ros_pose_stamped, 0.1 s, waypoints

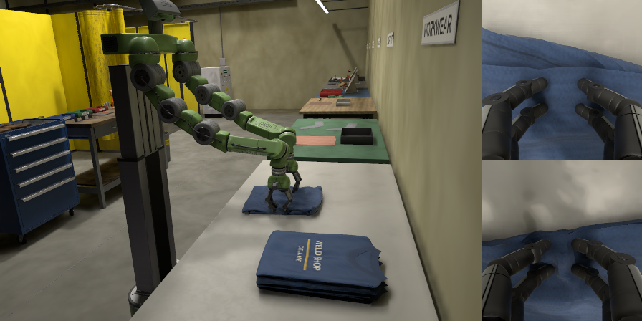R 618 -177 823, 0 1 -100, -100 1 0, 24, tips 18 -20 146, 18 20 146, -18 20 146, -18 -17 146. L 623 41 824, 0 0 -100, 100 -1 0, 36, tips 19 26 147, 18 -26 147, -18 -26 147, -18 26 147. Base. Camera 871 -1580 1448, -27 92 -28, 96 27 -5
right_pose: {position: {x: 0.6180, y: -0.1773, z: 0.8229}, orientation: {x: -0.704, y: 0.710, z: 0.002, w: 0.004}}
right_gripper: {position: 0.0237}
right_thumb: {thumb_x: 0.0184, thumb_y: -0.0200, thumb_z: 0.1462}
right_index: {index_x: 0.0184, index_y: 0.0197, index_z: 0.1463}
right_middle: {middle_x: -0.0184, middle_y: 0.0197, middle_z: 0.1460}
right_ring: {ring_x: -0.0184, ring_y: -0.0175, ring_z: 0.1456}
left_pose: {position: {x: 0.6227, y: 0.0412, z: 0.8242}, orientation: {x: 0.710, y: 0.704, z: 0.001, w: 0.000}}
left_gripper: {position: 0.0360}
left_thumb: {thumb_x: 0.0187, thumb_y: 0.0264, thumb_z: 0.1469}
left_index: {index_x: 0.0184, index_y: -0.0255, index_z: 0.1466}
left_middle: {middle_x: -0.0184, middle_y: -0.0256, middle_z: 0.1467}
left_ring: {ring_x: -0.0184, ring_y: 0.0263, ring_z: 0.1467}
base: {forward: 0.0000, left: 0.0000, turn_left: 0.000}

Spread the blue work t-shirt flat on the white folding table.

right_pose: {position: {x: 0.6141, y: -0.1827, z: 0.8368}, orientation: {x: -0.736, y: 0.677, z: 0.003, w: 0.003}}
right_gripper: {position: 0.0422}
right_thumb: {thumb_x: 0.0184, thumb_y: -0.0300, thumb_z: 0.1472}
right_index: {index_x: 0.0184, index_y: 0.0304, index_z: 0.1472}
right_middle: {middle_x: -0.0184, middle_y: 0.0302, middle_z: 0.1469}
right_ring: {ring_x: -0.0184, ring_y: -0.0298, ring_z: 0.1469}
left_pose: {position: {x: 0.6234, y: 0.0382, z: 0.8371}, orientation: {x: 0.683, y: 0.730, z: 0.001, w: -0.001}}
left_gripper: {position: 0.0878}
left_thumb: {thumb_x: 0.0187, thumb_y: 0.0564, thumb_z: 0.1449}
left_index: {index_x: 0.0184, index_y: -0.0557, index_z: 0.1446}
left_middle: {middle_x: -0.0184, middle_y: -0.0558, middle_z: 0.1446}
left_ring: {ring_x: -0.0184, ring_y: 0.0579, ring_z: 0.1446}
base: {forward: -0.0001, left: 0.0006, turn_left: 0.000}
